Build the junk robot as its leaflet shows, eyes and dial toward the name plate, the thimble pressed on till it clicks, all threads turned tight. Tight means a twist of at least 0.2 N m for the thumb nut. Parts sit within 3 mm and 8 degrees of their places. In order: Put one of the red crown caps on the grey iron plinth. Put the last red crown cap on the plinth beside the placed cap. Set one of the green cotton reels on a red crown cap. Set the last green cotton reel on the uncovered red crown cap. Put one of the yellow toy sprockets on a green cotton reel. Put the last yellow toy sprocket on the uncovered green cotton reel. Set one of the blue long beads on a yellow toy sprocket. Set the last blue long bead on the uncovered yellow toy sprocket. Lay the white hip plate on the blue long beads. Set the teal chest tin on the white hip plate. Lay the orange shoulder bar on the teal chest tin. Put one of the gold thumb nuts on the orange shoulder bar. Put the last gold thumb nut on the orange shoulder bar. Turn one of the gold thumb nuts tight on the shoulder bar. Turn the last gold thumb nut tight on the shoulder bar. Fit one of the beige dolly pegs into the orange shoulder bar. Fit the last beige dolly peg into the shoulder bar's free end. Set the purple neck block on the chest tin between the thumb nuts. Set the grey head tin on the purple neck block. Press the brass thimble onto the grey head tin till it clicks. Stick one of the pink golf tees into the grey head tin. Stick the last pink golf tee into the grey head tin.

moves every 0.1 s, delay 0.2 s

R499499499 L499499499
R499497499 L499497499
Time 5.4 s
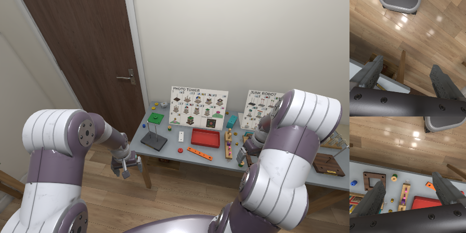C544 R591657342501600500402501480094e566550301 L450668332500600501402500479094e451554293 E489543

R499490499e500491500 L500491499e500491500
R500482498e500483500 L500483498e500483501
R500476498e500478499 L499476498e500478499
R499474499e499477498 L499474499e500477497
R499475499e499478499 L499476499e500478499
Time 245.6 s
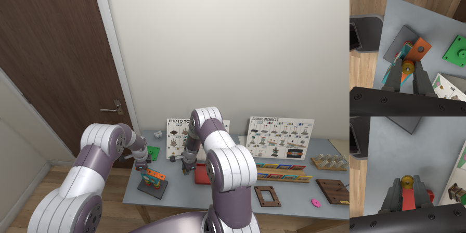C544 R518706352491599496464500593024e528584331 L462691346500600500504500600025e458578306 E483543

L500500499500555500500
L500500499500555500500
L500500499500556499500
L500500499500552499500
L500500499500532499500
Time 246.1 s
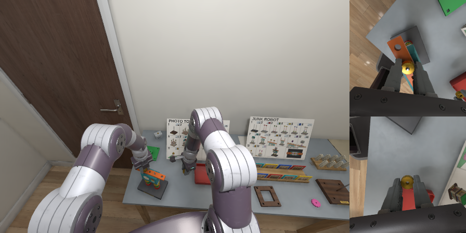C544 R518706352491599496464500593024e528584331 L462692347499600499588501547025e458578306 E483543

Le501496505
L500499499501502500500
hold
hold
L500499498500476500510
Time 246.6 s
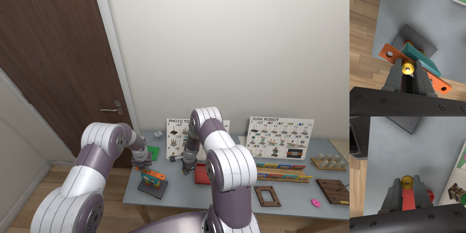C544 R518706352491599496464500593024e528584331 L462692346500600500600500509025e458578307 E483543

L500499498500453500507
L500499498500445500500
L500499498500445500500
L499500499500444501500
L499500499500444501500
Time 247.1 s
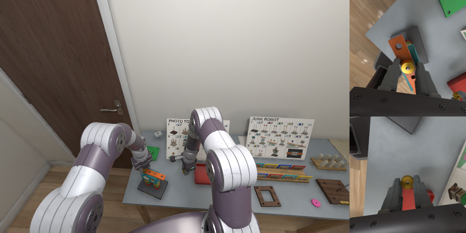C544 R518706352491599496464500593024e528584331 L462692346500600500574500568032e458577306 E483543

L500499499500445500500
L500499499500445500500
L500499499500444501500
L500499498500444501500
L500499498500444500500
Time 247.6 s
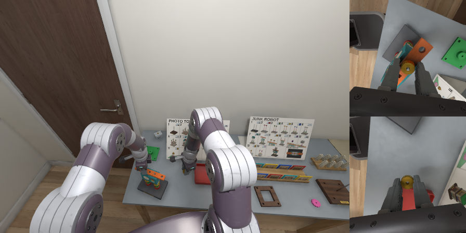C544 R518706352491599496464500593024e528584331 L462692346500600500478500598032e458578306 E483543

L499499499500444500500
L499499499500445501500
L500499499500445501500
L500499499500444500500
L500499499501444500500
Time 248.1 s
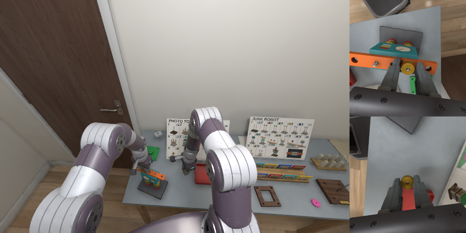C544 R518706352491599496464500593024e528584331 L462692346500600500405500530032e458578306 E483543

L499499499501444501500
L499499499500445500500
L500499499500445500500
L500500499500444500500
L500499499500444500500
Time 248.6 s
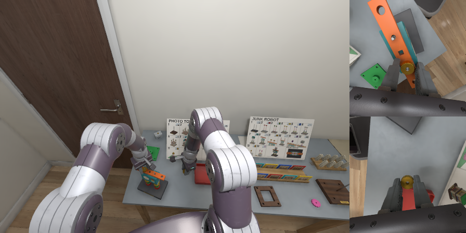C544 R518706352491599496464500593024e528584331 L462692346500600500426500433032e458578306 E483543

L499499499500445501500
L499499499500445501500
L500499498501444500500
L500499498501444500500
L500499499500445501500
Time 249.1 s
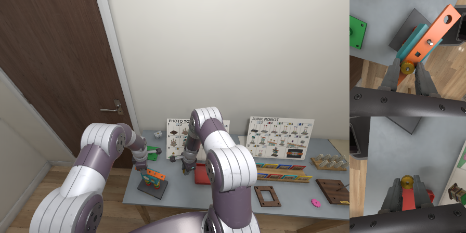C544 R518706352491599496464500593024e528584331 L462692346500600500521500402032e458578306 E483543

L500499499500444501500
L500499499500448501500
L499499499500468500500
hold
L500499498501498500500
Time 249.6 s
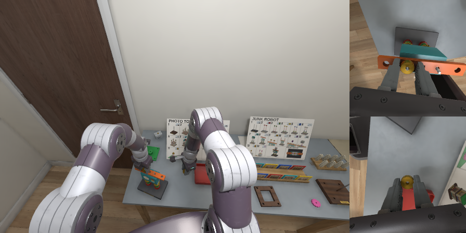C544 R518706352491599496464500593024e528584331 L462692346500600500593500463032e458578306 E483543

hold
hold
L500500499500525500468
L500500500500550500500
L500499499500559499500
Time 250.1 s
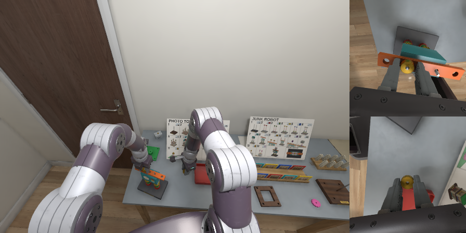C544 R518706352491599496464500593024e528584331 L462691346500600500593500464032e458577306 E483543

L501499499500560499500
L501499499499560500500
L501499498499559500500
L501499498500559499500
L501499498499560499500
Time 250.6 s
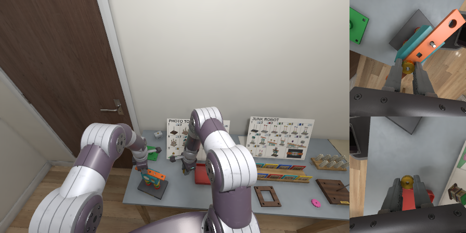C544 R518706352491600496464500593024e528584330 L462692346499600500510500400025e458578306 E483543

L501499498499560499500
L501499498499559499500
L501499498500559499500
L501499498500559499500
L501499497500559500500
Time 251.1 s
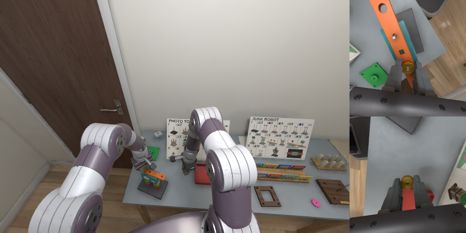C544 R518706352491599496464500593024e528584330 L462692346500600500415500447025e458578306 E483543

L500499497499560500500
L500499497499560500500
L500499497499559500500
L500499498500559499500
L500499498500556499500
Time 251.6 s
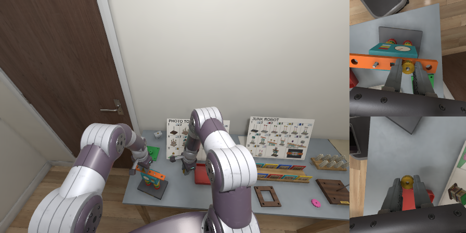C544 R518706352491599496464500593024e528584330 L462692346500600500415500553024e458578306 E483543

L500499498500535500500
hold
hold
L500499498499501500500
hold
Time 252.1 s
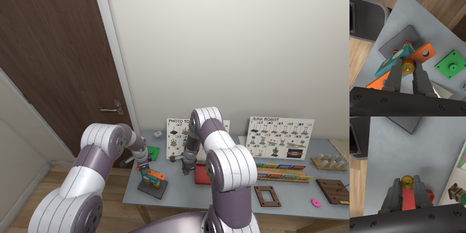C544 R518706352491599496464500593024e528584330 L462692346500600500464499593024e458578306 E483543

hold
L500499498500524499500
L500499498500549499500
L500500498500558499500
L500500498500558500500
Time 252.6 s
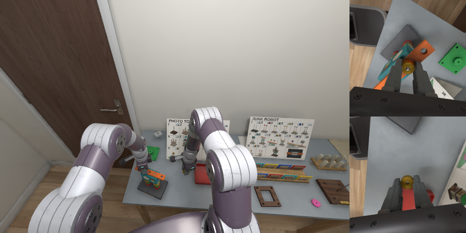C544 R518706352491599496464500593024e528584330 L462692346500600500488500599025e458578306 E483543

L500499498500558500500
L500499498500554500500
L499499499500534500500
L499499499500513500500
hold
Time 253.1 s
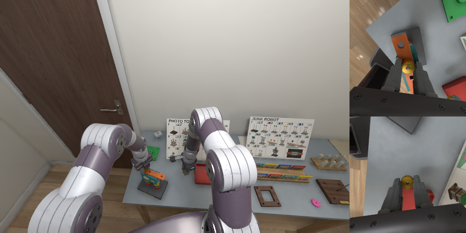C544 R518706352491599496464500593024e528584331 L462692346500600500577500564025e458578306 E483543

hold
L500499499500501500513
hold
hold
hold
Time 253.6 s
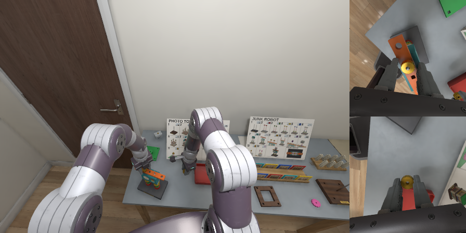C544 R518706352491599496464500593024e528584331 L462692346500600500581500559038e458578306 E483543

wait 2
R490493498500493500500 L499492499
R478486497500485500500 L498484498500499500500
R466479496500477500500 L490476493500494500500
R457474495500471501500 L479474488500488500500
R453472494500468501500 L466485481500481500500
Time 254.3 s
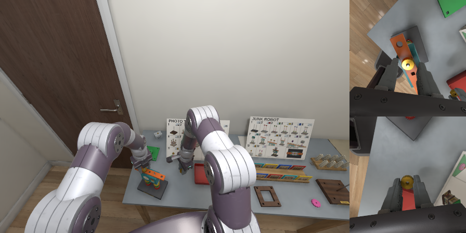C544 R512702351492600495450500587024e524582329 L461687346500600500580500560038e457576304 E483543

R452472494500467501500 L457500476500475500500
R452471496500467501500 L454509474500472500500
R454472496499469500500 L454513474500472500500
R463478496499475500500 L454514474499472501500
R473484497499481501500 L454514474499472501500
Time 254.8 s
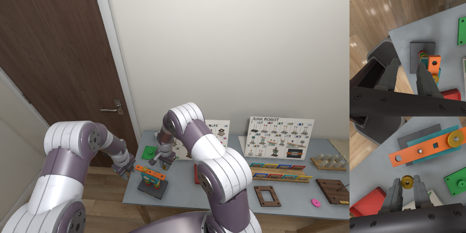C544 R487688349496600492410500543024e511573321 L442685335501600500549499587038e447568299 E483543

R486491498500490501500 L455514473500473501500
R496496499 L455514474500472501500
L455514474500472501500
L456513475500473501500
L464511479499478501500
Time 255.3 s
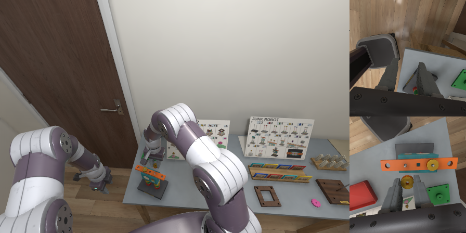C544 R478682348498600491402500522024e505572318 L417693321501600500499500600038e429571296 E483543

L474508485500484501500
L486504491500492501500
hold
hold
hold
